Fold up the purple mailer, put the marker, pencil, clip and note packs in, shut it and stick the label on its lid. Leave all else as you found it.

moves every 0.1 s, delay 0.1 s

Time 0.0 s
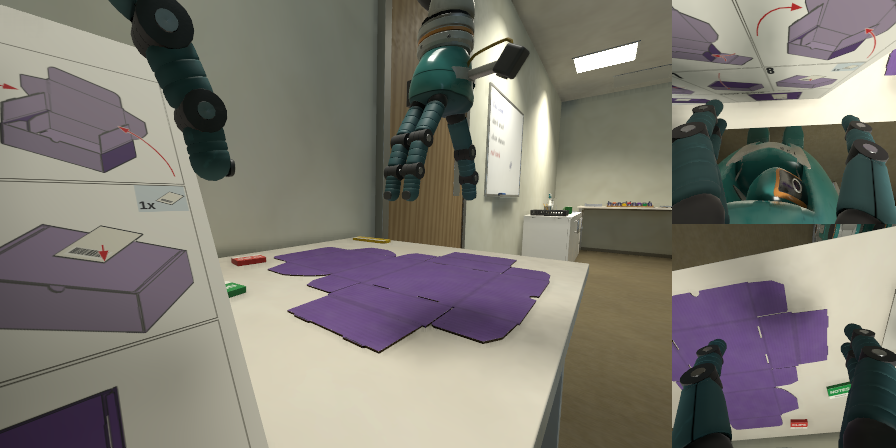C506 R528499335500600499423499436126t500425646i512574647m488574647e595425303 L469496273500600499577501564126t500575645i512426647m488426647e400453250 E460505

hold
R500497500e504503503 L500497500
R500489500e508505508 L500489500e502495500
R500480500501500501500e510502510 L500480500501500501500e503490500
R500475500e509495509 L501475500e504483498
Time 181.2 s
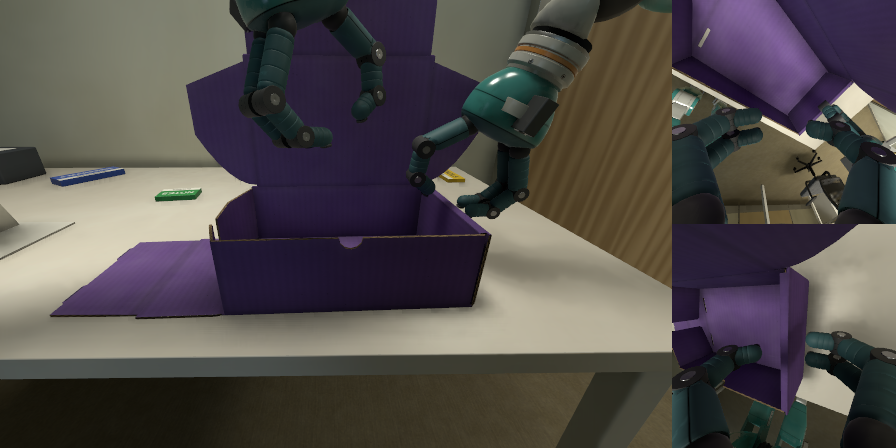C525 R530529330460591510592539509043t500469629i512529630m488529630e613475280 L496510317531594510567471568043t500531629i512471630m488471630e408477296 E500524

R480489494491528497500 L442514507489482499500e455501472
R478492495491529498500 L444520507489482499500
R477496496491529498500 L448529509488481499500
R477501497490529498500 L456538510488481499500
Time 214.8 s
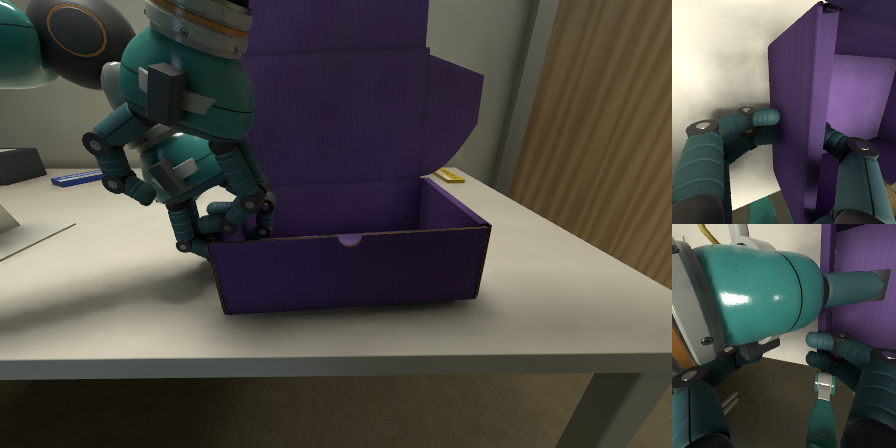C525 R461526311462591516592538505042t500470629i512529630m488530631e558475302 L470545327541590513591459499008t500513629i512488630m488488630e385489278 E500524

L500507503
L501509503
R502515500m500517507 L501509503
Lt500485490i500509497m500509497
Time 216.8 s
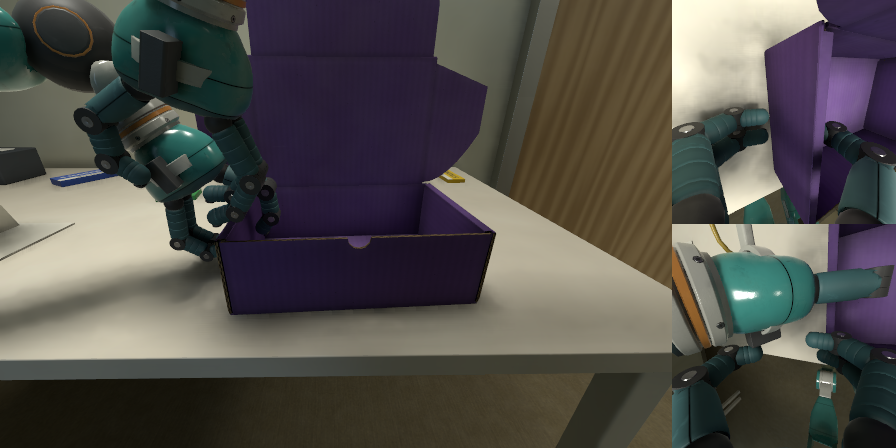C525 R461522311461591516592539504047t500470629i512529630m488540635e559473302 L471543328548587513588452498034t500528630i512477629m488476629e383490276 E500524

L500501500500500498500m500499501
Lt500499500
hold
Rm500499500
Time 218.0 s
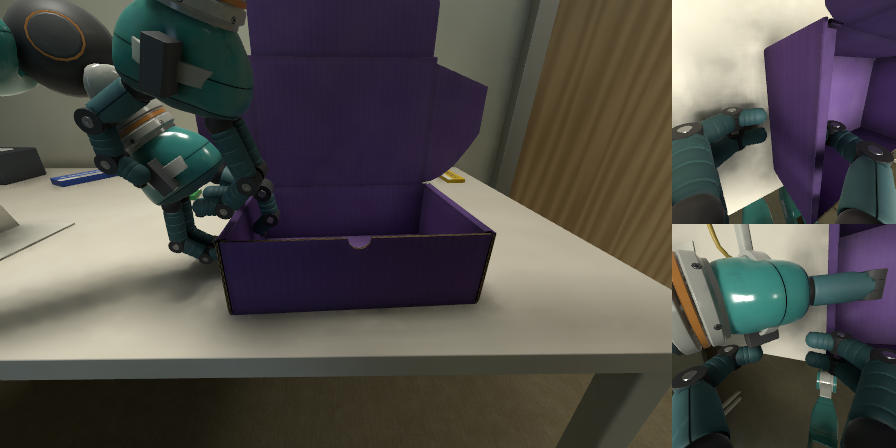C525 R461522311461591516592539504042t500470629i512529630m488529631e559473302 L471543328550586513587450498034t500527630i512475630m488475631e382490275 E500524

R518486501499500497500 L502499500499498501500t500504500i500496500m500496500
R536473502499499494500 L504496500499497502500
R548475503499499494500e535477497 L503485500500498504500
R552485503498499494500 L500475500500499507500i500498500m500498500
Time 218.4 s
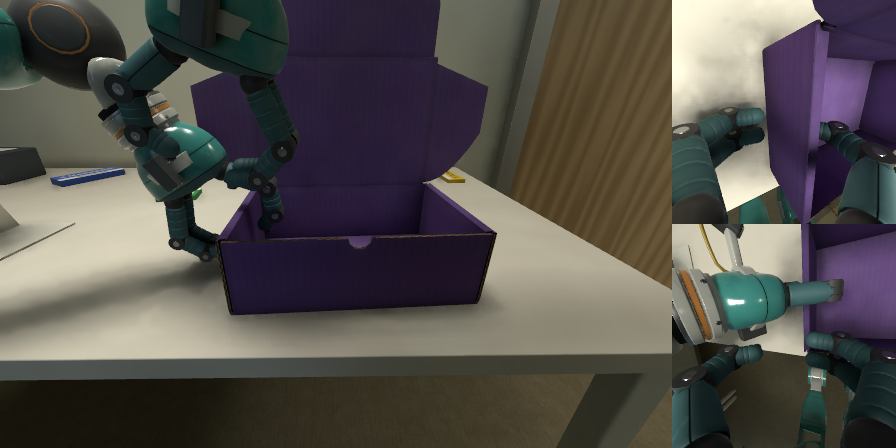C525 R471515311465593515594534505042t500470629i512529630m488529631e564468302 L472542327548587514588452500040t500530629i512472631m488472631e383490276 E500524

R554491504498499494500 L498469500500499508500
R555495505498499493500 L498467498500499509500
R554499505498499493500 L493467490498498514500
R554501506499499493500 L487468481496497519500
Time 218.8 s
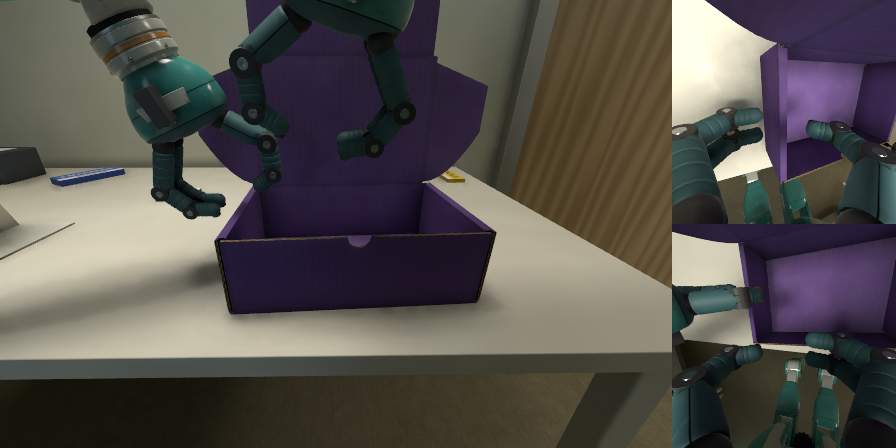C525 R495511313474596512597526506042t500470629i512529630m488529631e583463298 L470528327535592515593464502042t500531629i512471631m488471631e385482280 E500524

R555504506499499493500 L484480474495497520500
R554506507498500493500 L485493472495498519500
R553510508498500493500e534495479 L490499481497499512500
R553512509499499494500
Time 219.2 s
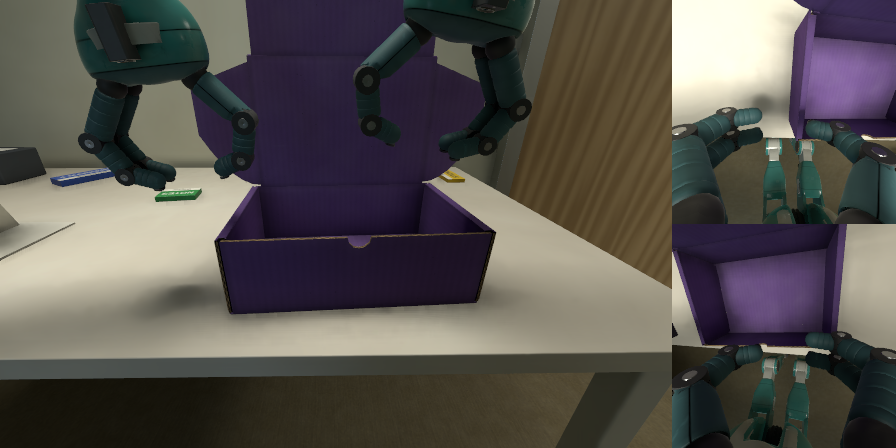C525 R516513316482598510598517506042t500470629i512529630m488529631e599461291 L464521317510599510599489507043t500531629i512471631m488471631e389472285 E500524

R552515510499499493500
R547516510499499493500
R529511507
R510504503
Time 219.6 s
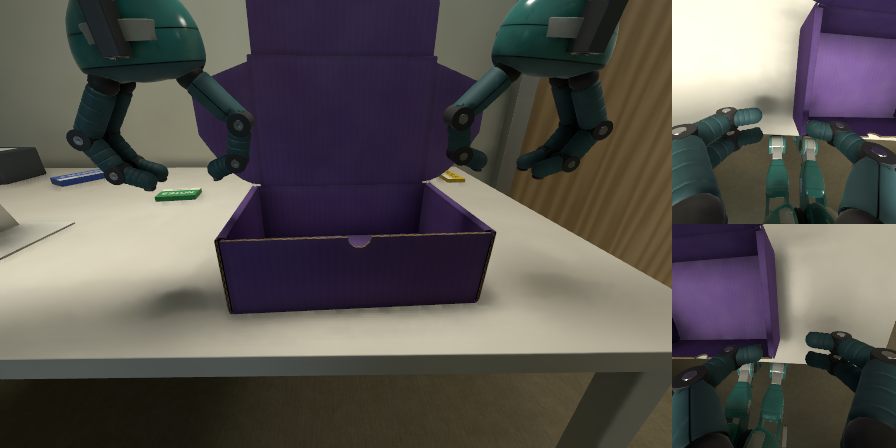C525 R541520320492599508599507507042t500470629i512529630m488529631e611461281 L463520315507599509599493507043t500531629i512471631m488471631e389471285 E500524

hold
hold
hold
hold
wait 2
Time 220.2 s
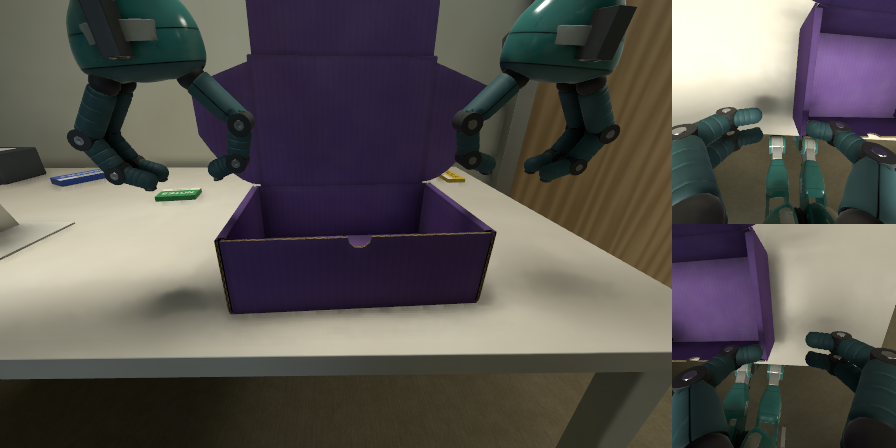C525 R542520321492599509599507507042t500470629i512529630m488529631e612461280 L463521315507599509599493507043t500531629i512471631m488471631e389471285 E500524

Lt500501502i500498502m500498502
Lt500510510i500489510m500489510
Lt500526516i500473516m500473516
Lt500533514i500466514m500466514
Lt500533506i500471507m500471507
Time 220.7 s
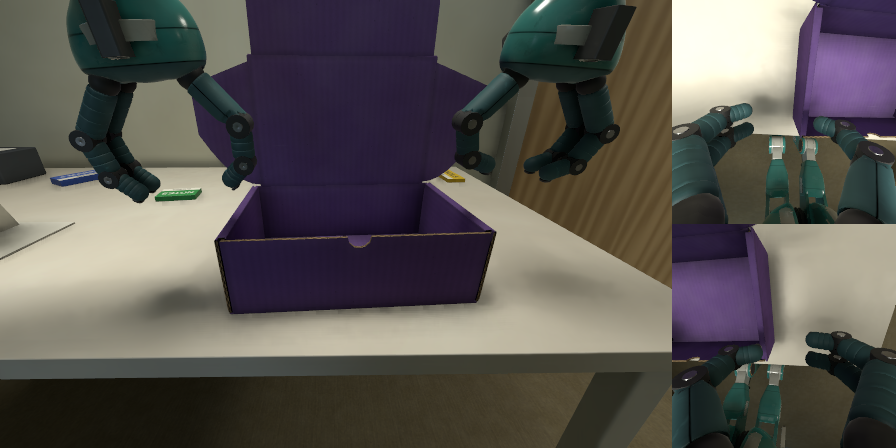C525 R542520321492599509599507507042t500470629i512529630m488529631e612461280 L463521315507599509599493507078t500547643i512452644m488452644e389471285 E500524

hold
Lt500511499i500490499m500490499
hold
hold
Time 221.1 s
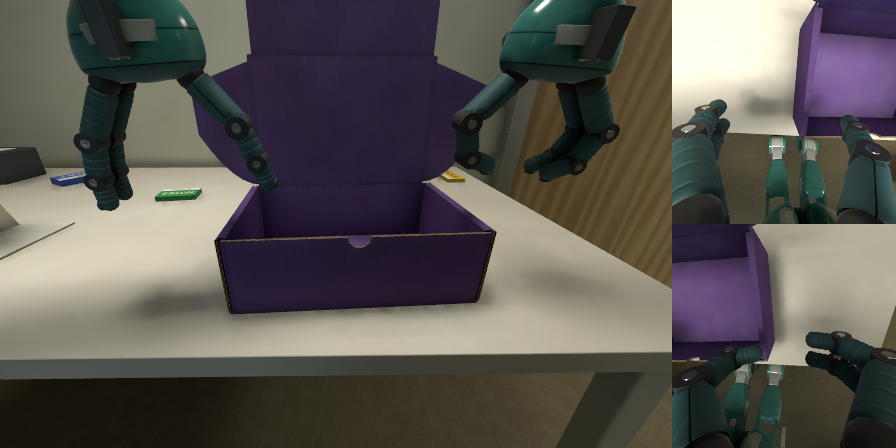C525 R541520321492599509599507507042t500470629i512529630m488529631e612461280 L463521315507599509600493507126t500574646i512428647m488428647e389471285 E500524

Rt500498502i500502502m500502502
Rt500490509i500512510m500511510
Rt500473517i500528516m500527516
Rt500466515i500534514m500533514
Rt500470508i500528507m500529507
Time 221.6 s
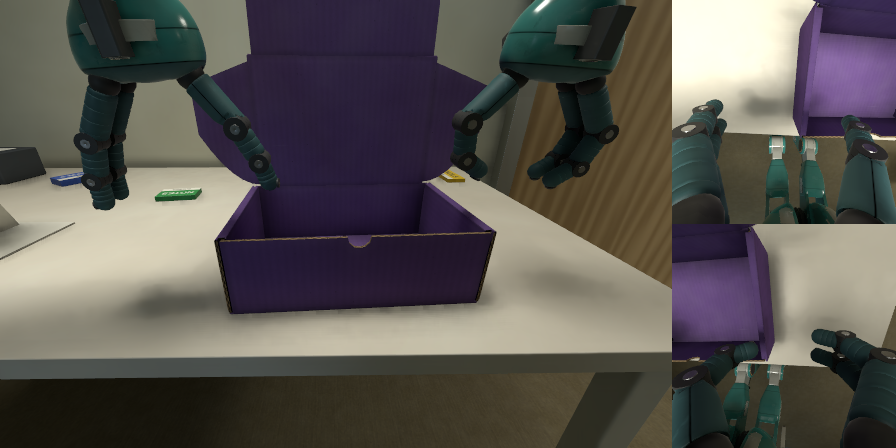C525 R541520321492599509599507507055t500464635i512536637m488536637e612461280 L463521315507599509599493507126t500575646i512426647m488426647e389471285 E500524

Rt500479500i500515502
Ri500510499m500510499
hold
hold
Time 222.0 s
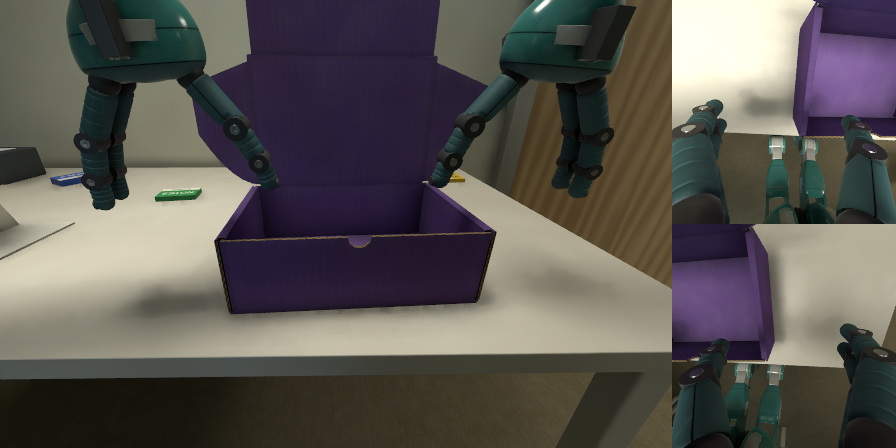C525 R541520321492599509599507507124t500428646i512569647m488570648e612461280 L463521315507599509599493507126t500575646i512426647m488426647e389471285 E500524

R525501499499504499500t500509500i500491500m500492500
R550502497498508499500t500512500i500488500m500489500
R559502496499509500500t500512500i500488500m500489500 L501499500
R559502496499508499500t500508499i500489499m500490499
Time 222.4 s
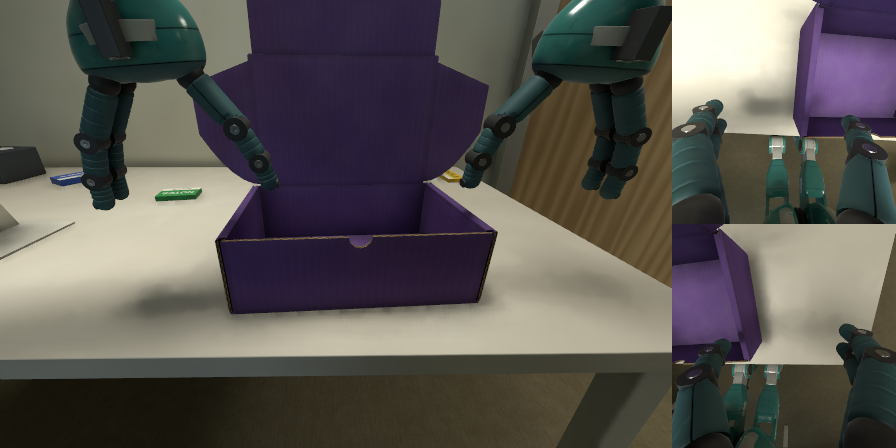C525 R552520320494599508600506501115t500433646i512565647m488566647e618460274 L463521315507599509599493507126t500575646i512426647m488426647e389471285 E500524

R558501497499508499500t500506500i500489500m500490500
R558501497498509499500t500506500i500488500m500489500
R558502497498509499500t500506500i500495500m500490500
R558502497499508499500t500507500i500495500m500496500
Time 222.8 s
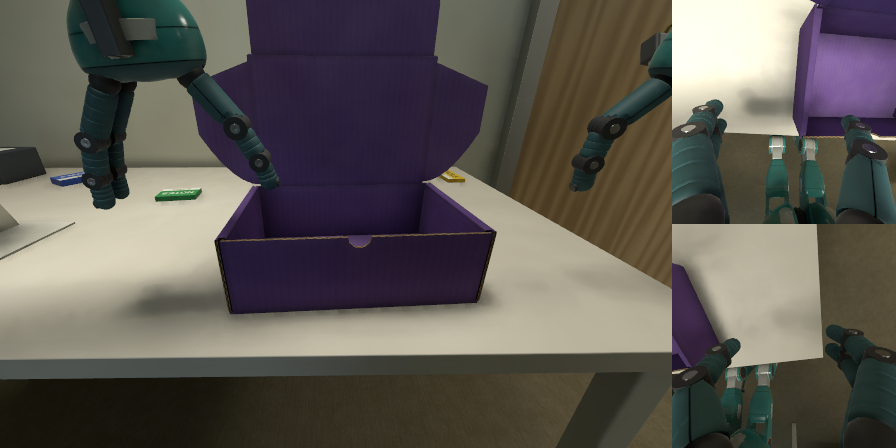C525 R578521319495600507599505488093t500442646i512552647m488554647e629456258 L463520316507599509599493507126t500575646i512426647m488426647e389471285 E500524

R558502497499508499500t500508500i500497500m500496500
R558502497499509499500t500500501i500496500m500497500
R559502497498509499500t500511500i500487499m500487499
R559502496498509499500t500502500i500499500m500499500
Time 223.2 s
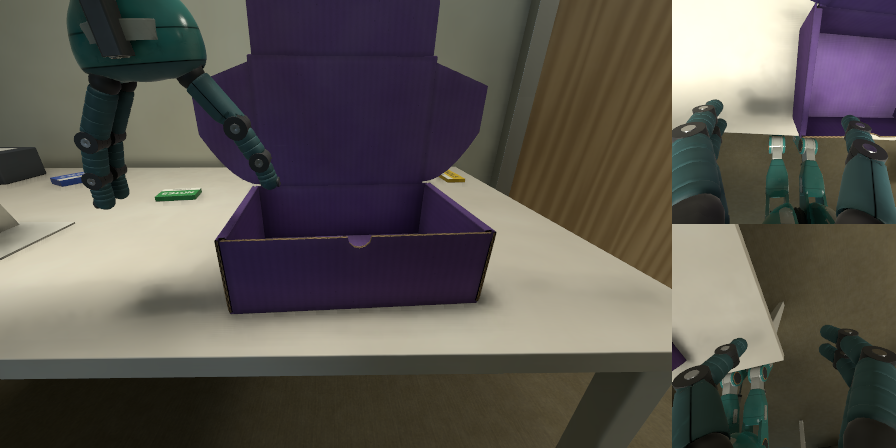C525 R604522318497600505597504475081t500450646i512547647m488548647e633452246 L463520316507599509599493507126t500575646i512426647m488426647e389471285 E500524

R557502496499509499500t500504499i500498500m500498500
R558502497499509499500t500498499i500506500m500505500
R558502497499508499500
R558502497498508499500
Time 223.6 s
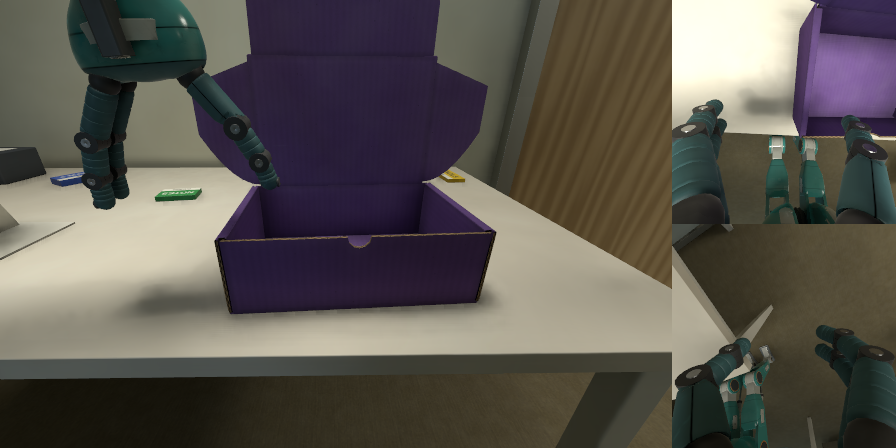C525 R630523316498600503592503462073t500453646i512543646m488544647e634450241 L463520316507599509599493507126t500575646i512426647m488426647e389471285 E500524

R558502497498509499500e498503508
R557502497499509499500e498506512 Le500496500
R557500498499508498500 L500500500
R554502496498508499500
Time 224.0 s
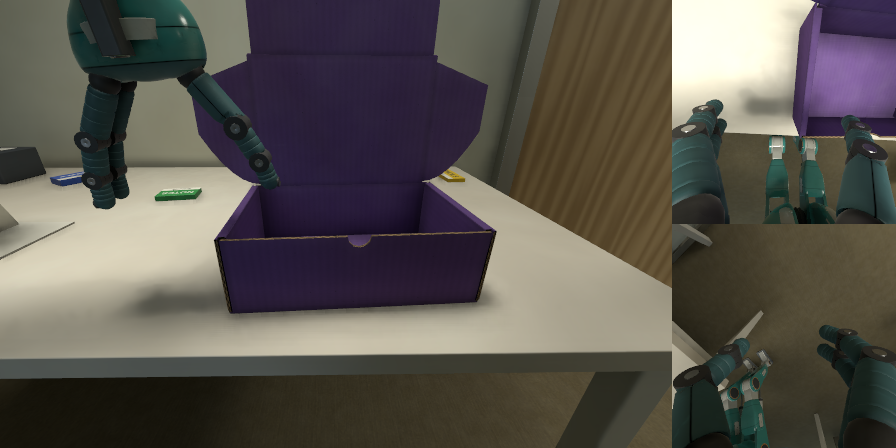C525 R655523315499600501587502450077t500452645i512546646m488546647e634452244 L463520316507599509600493507126t500575646i512426647m488426647e389471285 E500524

R533502498499505499500
R512500499500502499500
R502499500
hold
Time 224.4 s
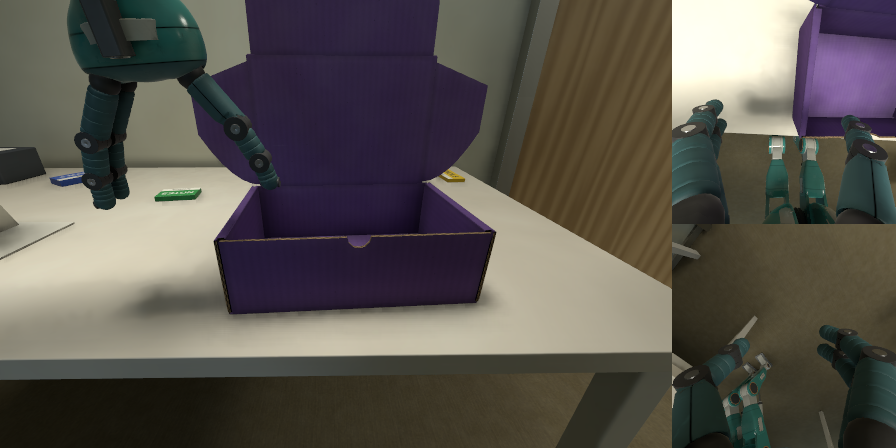C525 R670524314499600500583500444077t500452645i512546646m488546647e632458250 L463520316507599509600493507126t500575646i512426647m488426647e389470285 E500524

hold
B503499506
B508497517
B514495530
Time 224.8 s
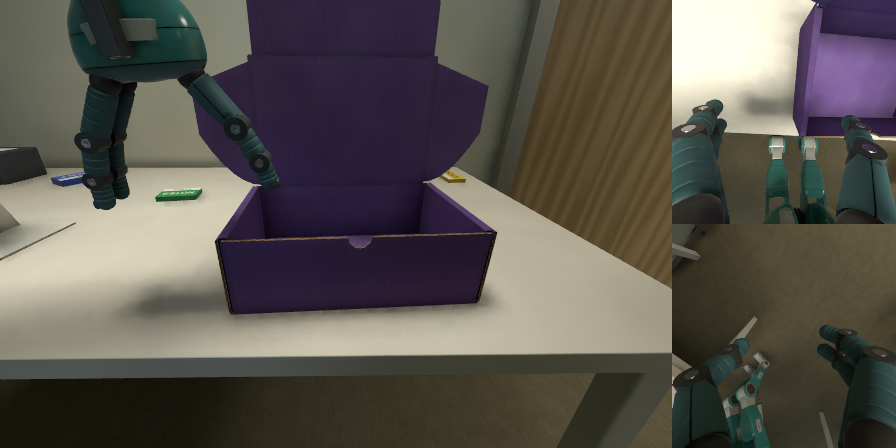C525 R670524314500600500583500444077t500452645i512546646m488546647e632458250 L463520316507599509599493507126t500575646i512426647m488426647e389470286 E500524

B520493541
B525492552
B529491561
B532490568
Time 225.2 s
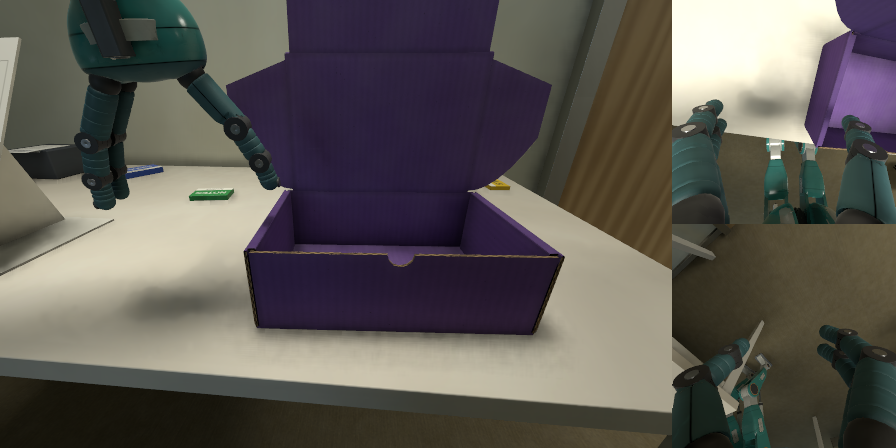C525 R670524314500600500583500444077t500452645i512546646m488546647e632458250 L463520316507599509599493507126t500575646i512426647m488426647e389470285 E500524

B535489572
B536489575
B535489575
B534489573
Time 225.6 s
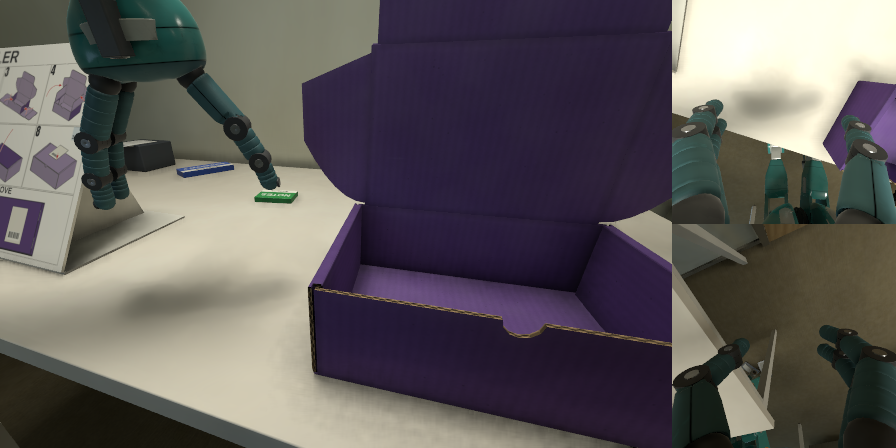C525 R670524314500600500583500444077t500452645i512546646m488546647e632458250 L463520316507599509599493507126t500575646i512426647m488426647e389470285 E500524

R499499499 B532490567
B529491561
B525492552
B520493542
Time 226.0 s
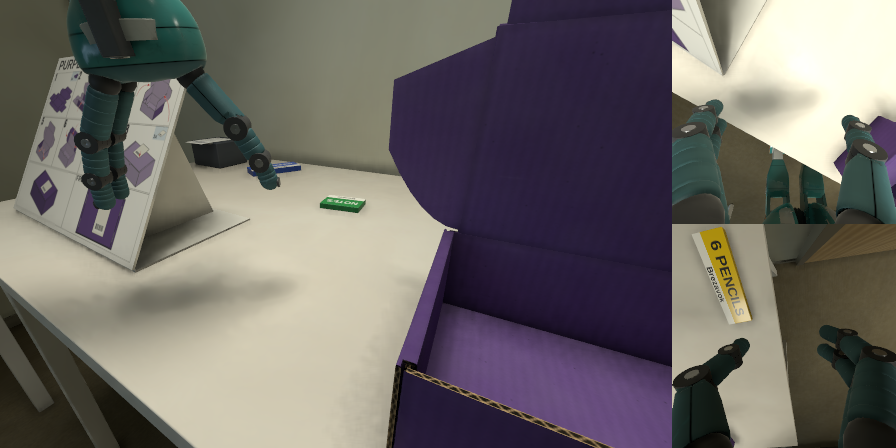C525 R670524314500600500583500444077t500452645i512546646m488546647e632458254 L463520316507599509599493507126t500575646i512426647m488426647e388470284 E500524

B515495531
B508497518
hold
hold
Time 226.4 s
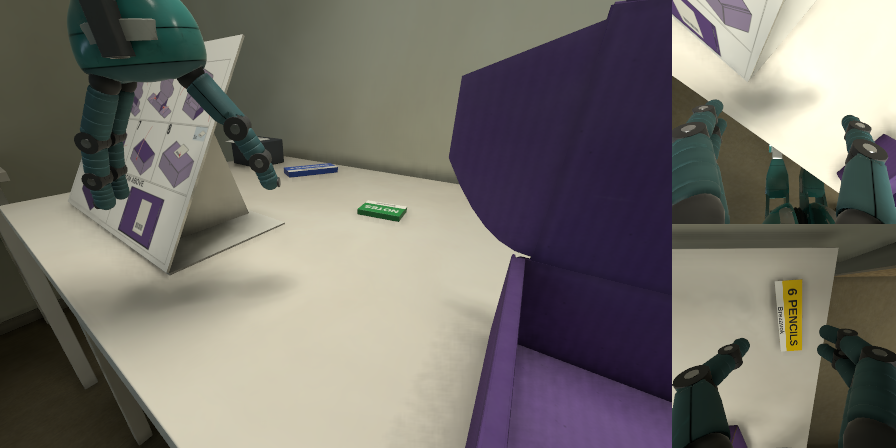C525 R670524314500600499583500444077t500452645i512546646m488546647e632457250 L463521315507599509599493507126t500575646i512426647m488426647e389470285 E500524

hold
hold
hold
hold
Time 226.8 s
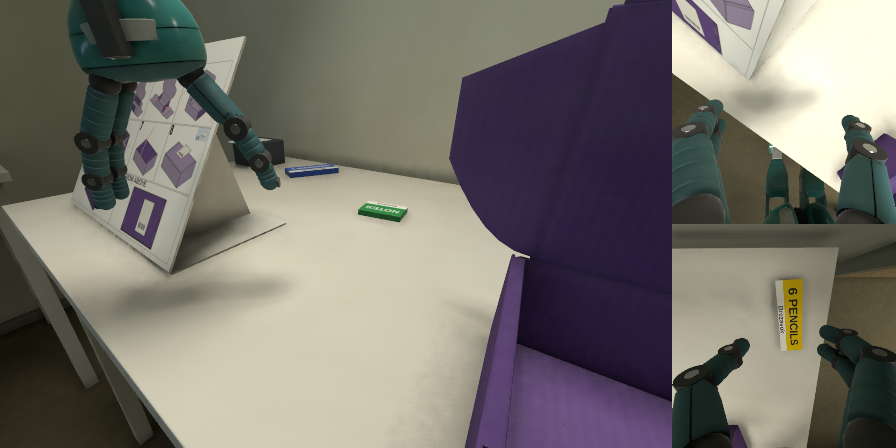C525 R670524314500600500583500444077t500452645i512546646m488546647e632457250 L463520316507599509599493507126t500575646i512426647m488426647e389470285 E500524

hold
R505523496t500506500i500494500m500495500
R509545494500499500500
R507549495m500495500
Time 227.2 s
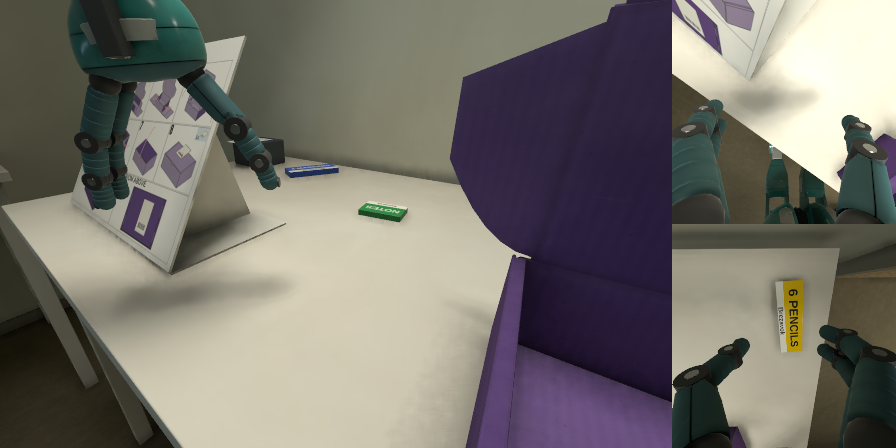C525 R671528314500600500583500444075t500453645i512546646m488545647e633459250 L463520316507599509599493507126t500575646i512426647m488426647e389470285 E500524

R503539499t500504500i500497500m500497500
R500527500t500512499i500491500m500490500
R500516500t500504500i500497500m500497500
R500507500t500498500i500500501m500501500
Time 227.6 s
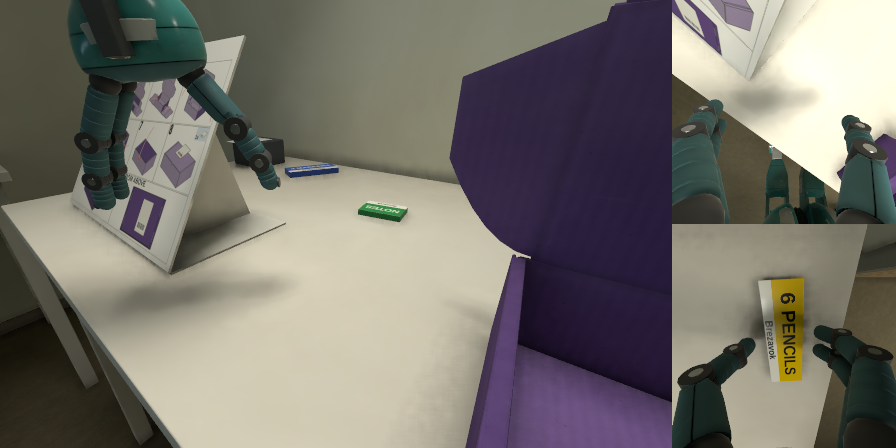C525 R672546312500600500583500445061t500461645i512539646m488539647e632467253 L463520316507599509599493507126t500575646i512426647m488426647e389470285 E500524

Ri500503500m500503500
Rm500503500
Rt500499500i500502500
Rt500504500i500496500m500496500
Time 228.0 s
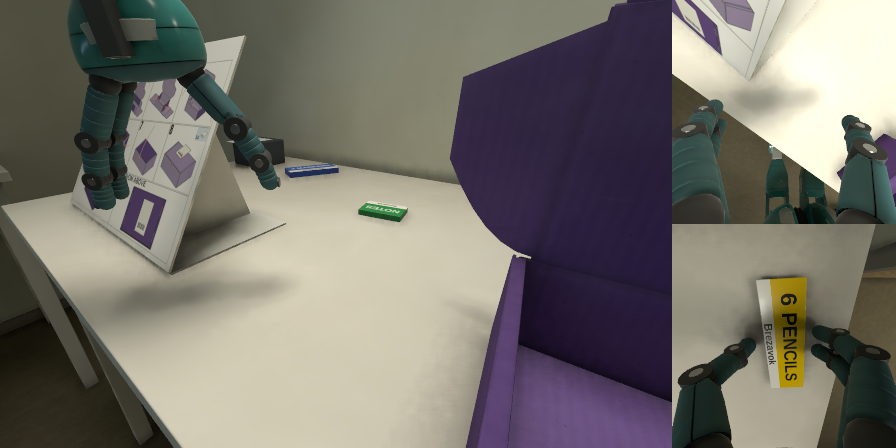C525 R672547312500600500583500445062t500459645i512539646m488539647e632468253 L463520316507599509599493507126t500575646i512426647m488426647e389470285 E500524

Rt500505500i500495500m500495500
Rt500505500
Rt500505500i500495500m500495500
Rt500505500i500495500m500495500
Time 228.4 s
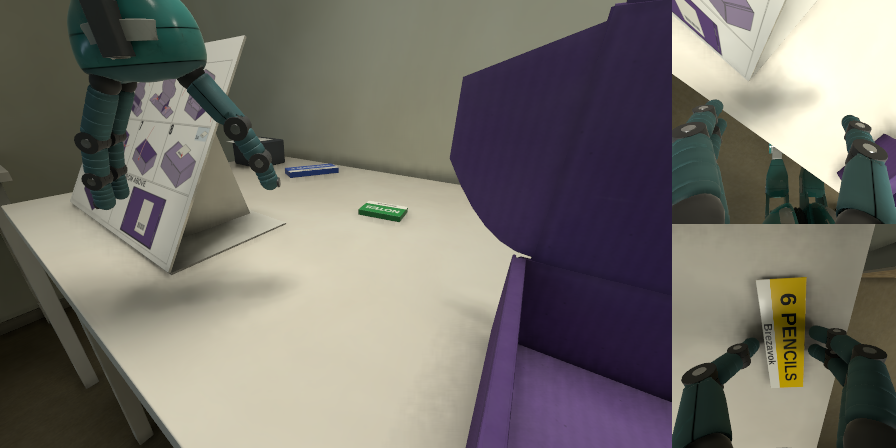C525 R672547312500600500583500445054t500464645i512535646m488535647e632468253 L463520316507599509599493507126t500575646i512426647m488426647e389470285 E500524

Rt500505500i500495500m500495500
Rt500505500i500495500m500495500
Rt500505500i500495500m500495500
Rt500505500i500495500m500495500
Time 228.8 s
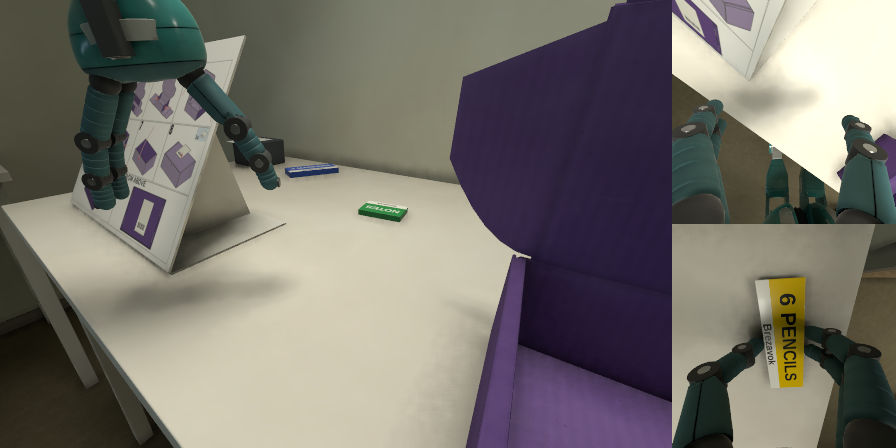C525 R672547312500600500583500445043t500470645i512529647m488530647e632468253 L463520316507599509599493507126t500575646i512426647m488426647e389470285 E500524

R500501500t500502500i500498500m500498500
Rt500506499i500495499m500495499
R500501500t500511497i500492498m500492498
Rt500513497i500491498m500491498
Rt500513497i500490498m500490498
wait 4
R500499500
R500493500
R500482500
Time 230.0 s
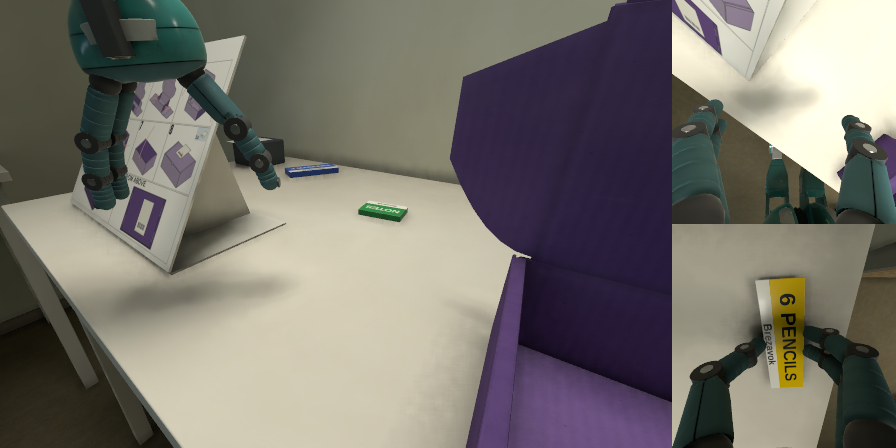C525 R672547312500600500583500445039t500472645i512528647m488528647e632468253 L463521316507599509599493507126t500575646i512426647m488426647e389470285 E500524

R500465500
R500451500
R500446500
R500450499
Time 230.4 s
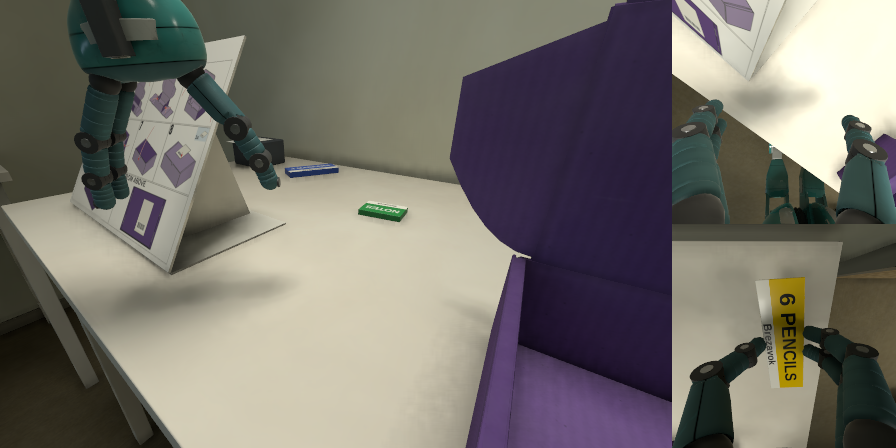C525 R672530312500600500583500445039t500472645i512528647m488528647e633461250 L463520316507599509600493507126t500575646i512426647m488426647e389470285 E500524

R500470499
R500490500
hold
hold
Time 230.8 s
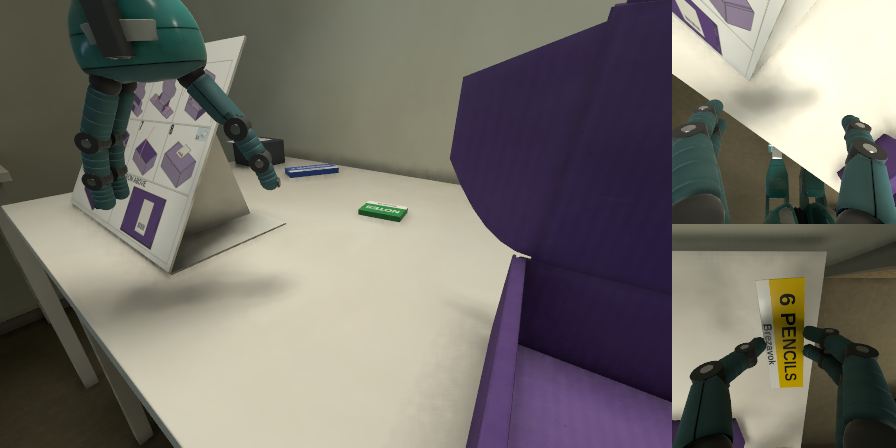C525 R672519312500600500583500445039t500472645i512528647m488528647e633456249 L463521316507599509600493507126t500575646i512426647m488426647e389470285 E500524

hold
B500503499
B500507497
B500511494
R499499500 B500516492
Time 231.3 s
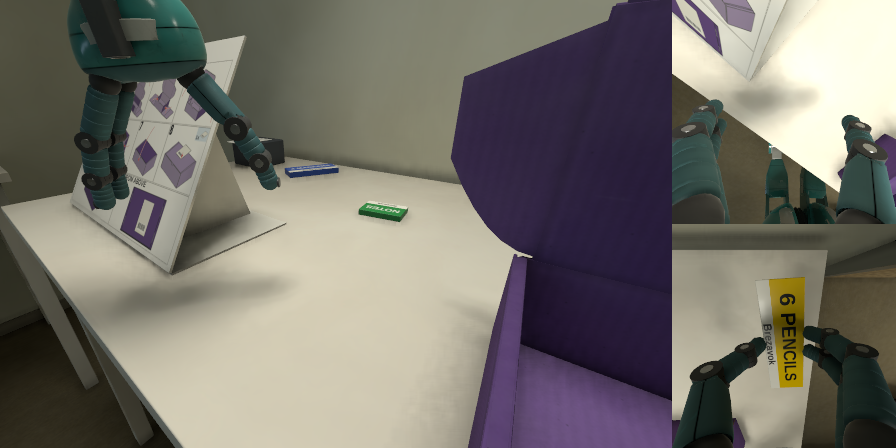C525 R672520312500600500583500445039t500472645i512528647m488528647e632456249 L463520316506599509600493507126t500575646i512426647m488426647e389470285 E500524

B500520490
B500524488
B501527486
B501530485
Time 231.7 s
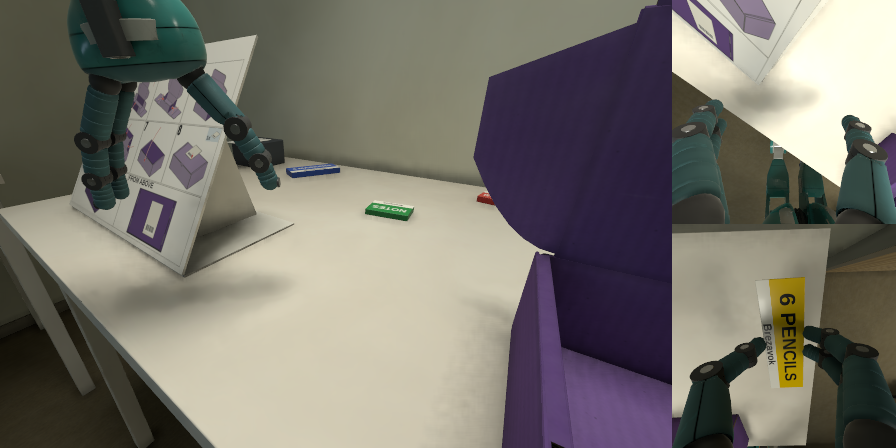C525 R673519312500600500583500445039t500472645i512528647m488528647e632457249 L463520316506599509600493507126t500575646i512426647m488426647e389470285 E500524

B501533484
B500535483
B500536482
B501536481
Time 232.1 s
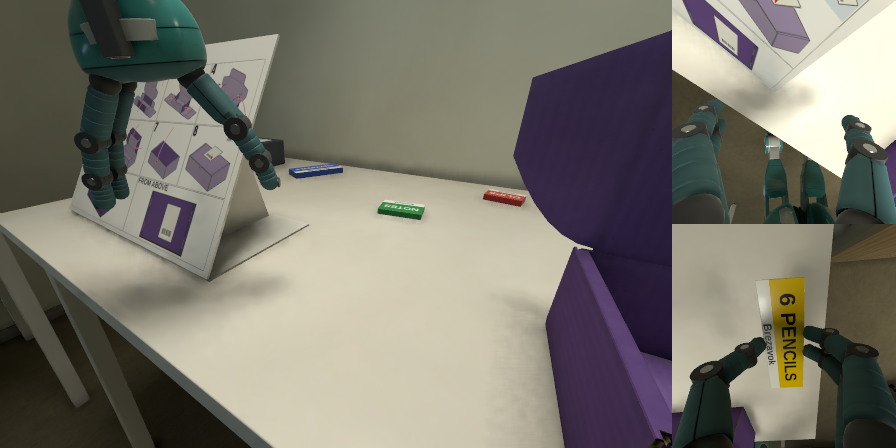C525 R673519312500600500583500445039t500472645i512528647m488528647e632456249 L463520316507599509600493507126t500575646i512426647m488426647e389470285 E500524

B501537481
B501536482
B501535483
B501534483
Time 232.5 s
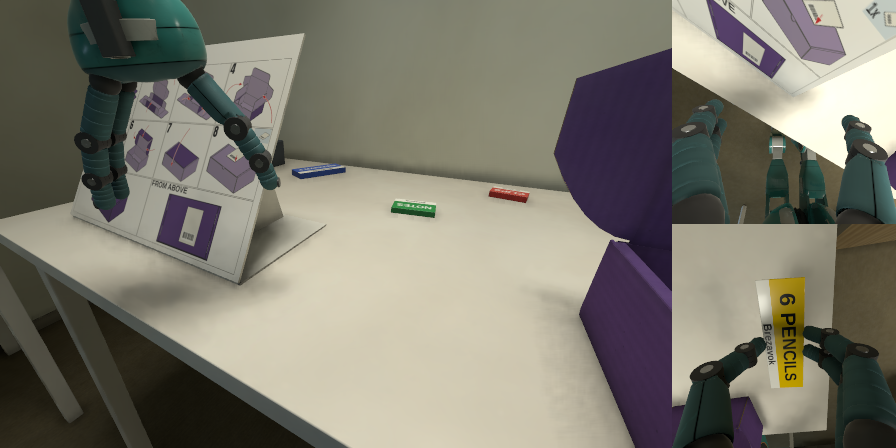C525 R673519312500600500583500445039t500472645i512528647m488528647e633456249 L463521316507599509600493507126t500575646i512426647m488426647e389470285 E500524

B500532484
B500529485
B501526487
B501522489
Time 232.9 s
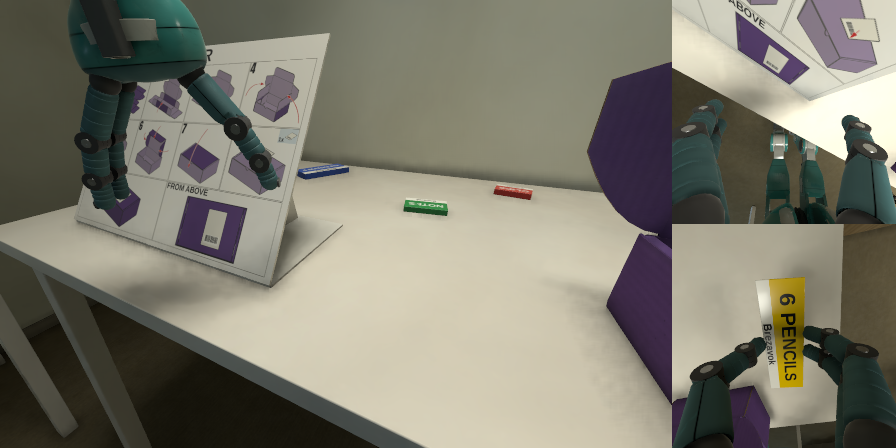C525 R673519312500600500583500445039t500472645i512528647m488528647e631456248 L463521316507599509599493507126t500575646i512426647m488426647e388470286 E500524

B500518491
B500514493
B500509496
B500504498
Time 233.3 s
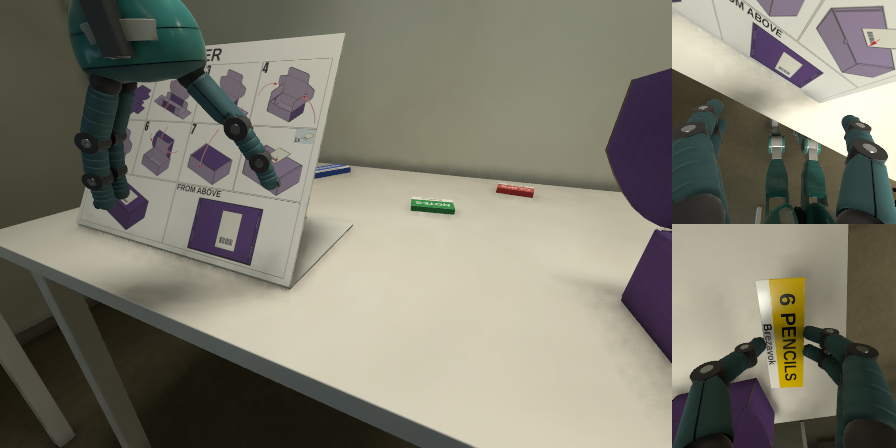C525 R673519312500600500583500445039t500472645i512528647m488528647e633456249 L463521316507599509599493507126t500575646i512426647m488426647e389470285 E500524

hold
hold
hold
hold
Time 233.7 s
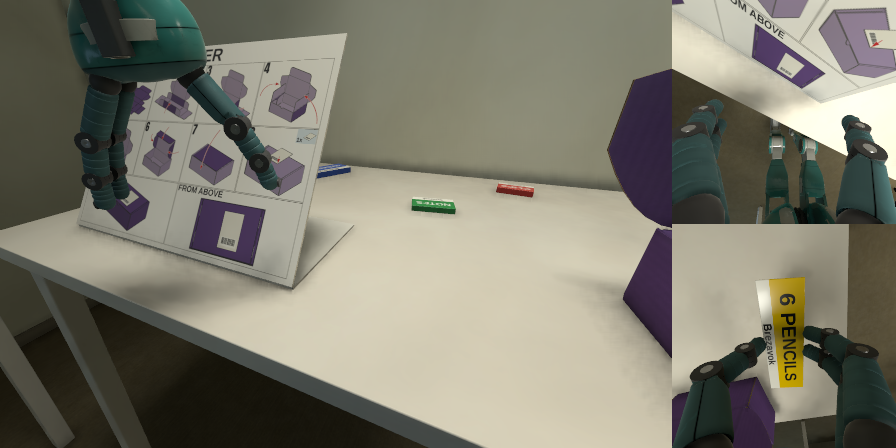C525 R673519312500600500583500445039t500472645i512528647m488528647e632456249 L463520316507599509599493507126t500575646i512426647m488426647e389470285 E500524

hold
hold
R500496500500499500500
R500476500502493498500
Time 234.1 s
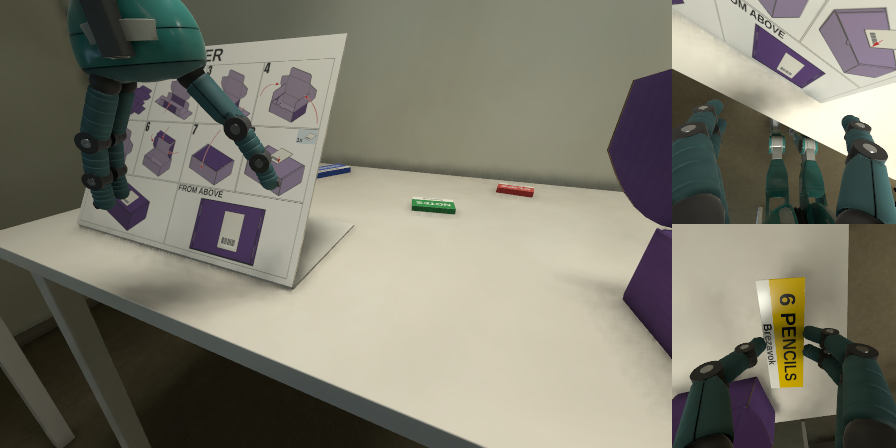C525 R672519312500600500583500445039t500472645i512528647m488528647e632456249 L463520316507599509599493507126t500575646i512426647m488426647e389470285 E500524

R499455499504487495500
R498445497504485494500
R497445498503485494500
R495446498503485494500
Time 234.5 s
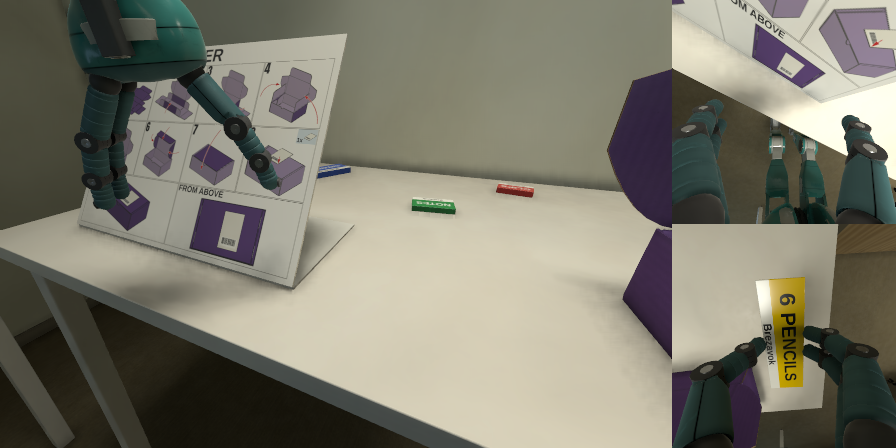C525 R672500312507600506592496461039t500472645i512528647m488528647e633450244 L463520316507599509599493507126t500575646i512426647m488426647e389470285 E500524

R492446497503485493500
R486448493502485493500
R480451491501485495500
R472456488500484497500
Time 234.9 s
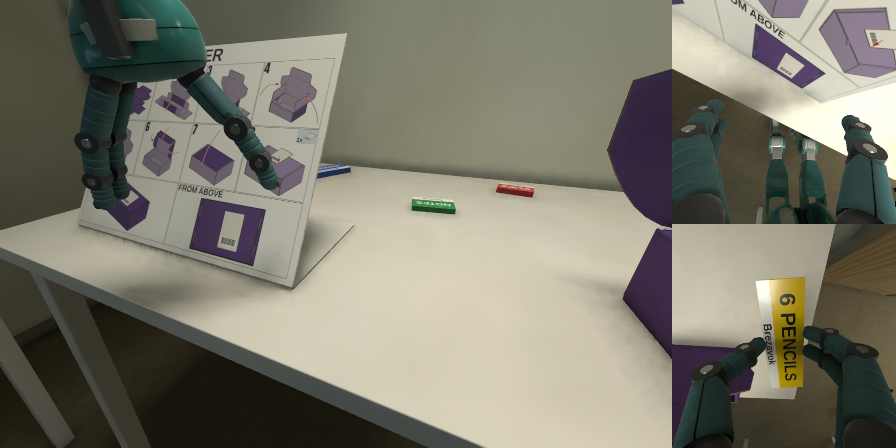C525 R667476310515598512598487483039t500472645i512528647m488528647e633444238 L463520316507599509600493507126t500575646i512426647m488426647e389470285 E500524

R464463486499484498500
R458471483498485498500
R454479481498485499500
R451485480498485499500
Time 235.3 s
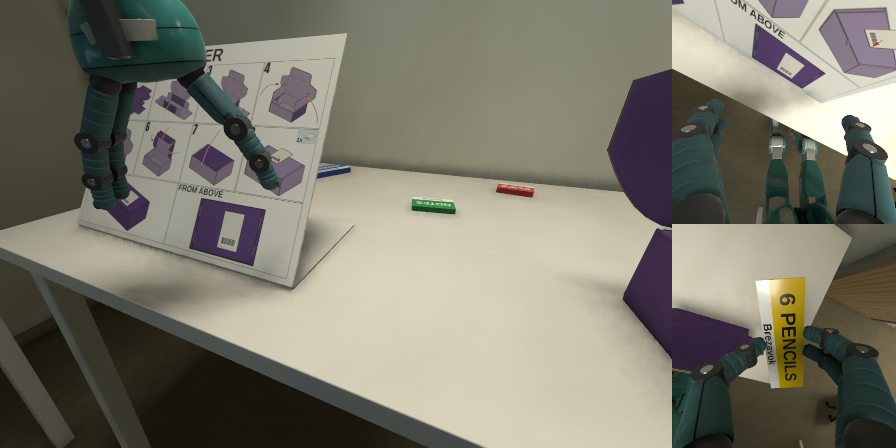C525 R651461303516598515598483507039t500472645i512528647m488528647e633441231 L463521316507599509600493507126t500575646i512426647m488426647e389470285 E500524

R449490480498485499500
R449496480498485500500e500499486
R449500480498485500500
R448503479498484500500
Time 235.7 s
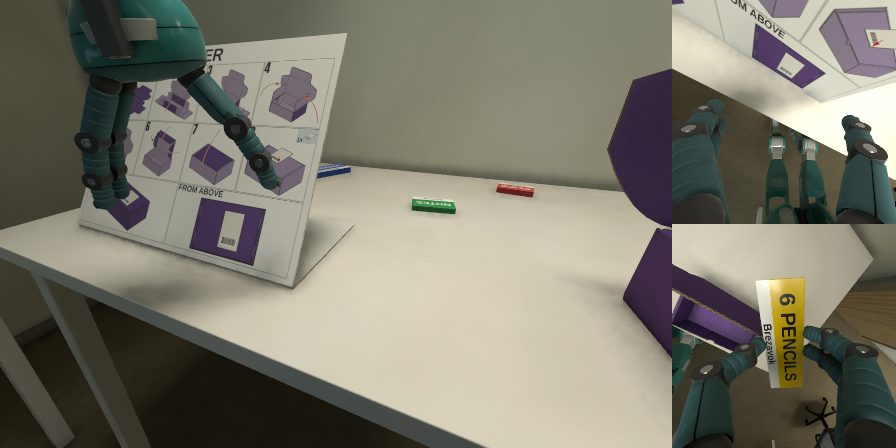C525 R632457295515598516594481527039t500472645i512528647m488528647e633439223 L463520316507599509599493507126t500575646i512426647m488426647e389470285 E500524

R448507479498484500500
R450513481498485500500
R451519481498485501500
R456528483499484501500e500502490
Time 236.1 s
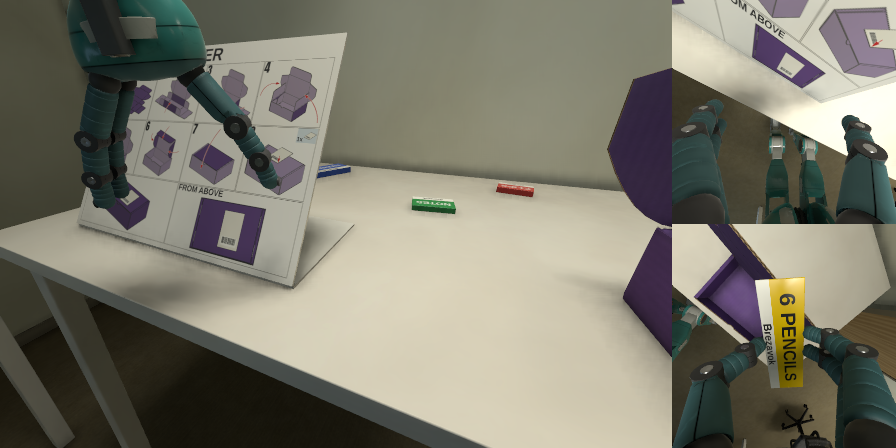C525 R608461285514598517583479551039t500472645i512528647m488528647e633438217 L463520316507599509599493507126t500575646i512426647m488426647e389470285 E500524

R462536485499484500500
R473545490496485501500
R483551494494485502500
R493554499493484503500
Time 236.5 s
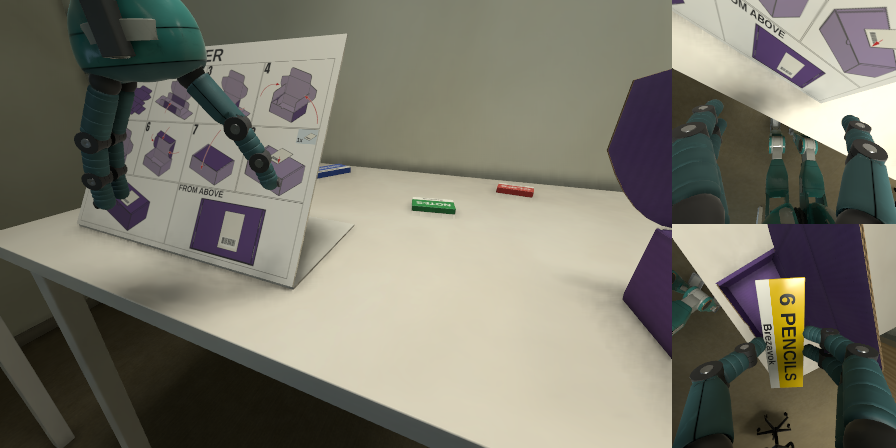C525 R594475279511598517571481568039t500472645i512528647m488528647e632439213 L463520316507599509599493507126t500575646i512426647m488426647e389470285 E500524

R500554501493484502500
R505555502493485502500
R507555503493485503500
R509554505493484503500
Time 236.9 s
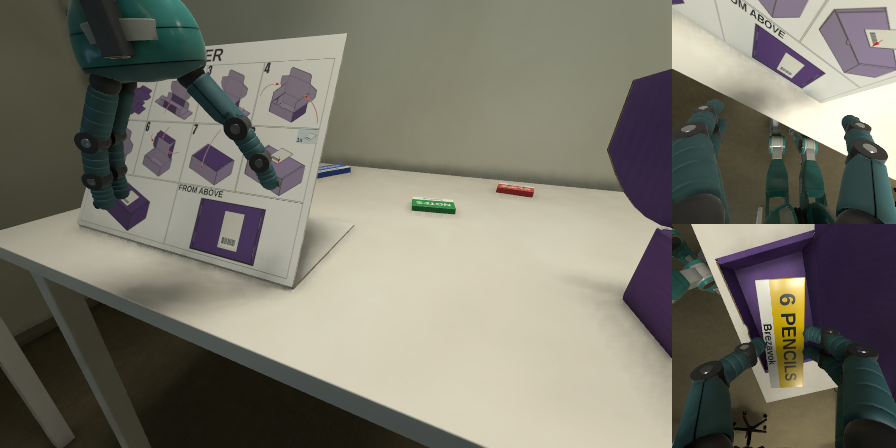C525 R593503279504600506551493586039t500472645i512528647m488528647e632438212 L463520316507599509599493507126t500575646i512426647m488426647e389470285 E500524

R509550505494485502500
R506530502497491501500
R502509500
hold
